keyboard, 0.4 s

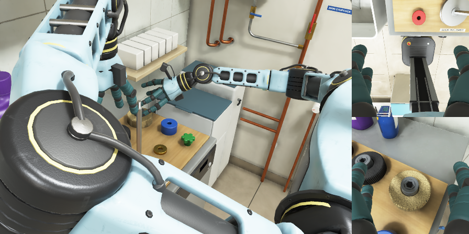R -66 570 924, -87 50 2, 2 0 100, 112, tips 19 -66 131, 19 66 131, -19 66 131, -19 -66 131. L -108 343 469, 0 100 0, 52 0 86, 112, tips 19 66 131, 19 -66 131, -19 -66 131, -19 66 131. Base. Camera 678, 4 57 82, 100 -7 0

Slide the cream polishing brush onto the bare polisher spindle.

R> a3 f9
